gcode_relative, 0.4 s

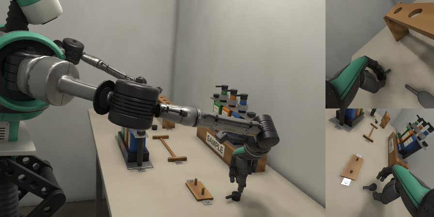R 572 -439 853, 0 -1 -100, 46 89 -1, 40, tips 15 20 124, 24 74 125, 6 75 125, -10 41 65, -22 39 60. L 573 282 818, 0 1 -100, -22 -98 0, 17, tips 15 -30 124, 24 -62 125, 6 -62 125, -10 -40 62, -21 -40 56. Base. Camera -45 -1045 1293, 48 83 -27, 87 -49 6

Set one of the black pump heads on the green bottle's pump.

T1 G91 G1 X0.0 Y0.0 Z0.0 A0.0 B0.0 C0.0 S39.9
T2 G91 G1 X-3.7 Y-6.5 Z18.1 A0.0 B0.1 C-9.1 S2.2
T2 M100 (ring) 0.1 0.1 -2.4
T2 M100 (little) 0.0 -1.1 -1.7
